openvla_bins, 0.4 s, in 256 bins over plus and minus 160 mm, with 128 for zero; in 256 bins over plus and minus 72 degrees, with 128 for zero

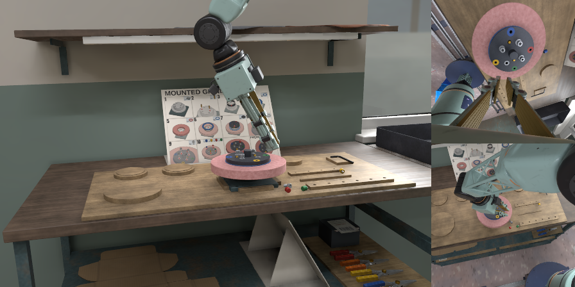R 154 -8 1123, 47 83 29, 20 -42 88, 19. Base. Camera 381, -3 -98 -21

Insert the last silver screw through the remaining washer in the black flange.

165 154 115 136 161 171 28 128 128 128
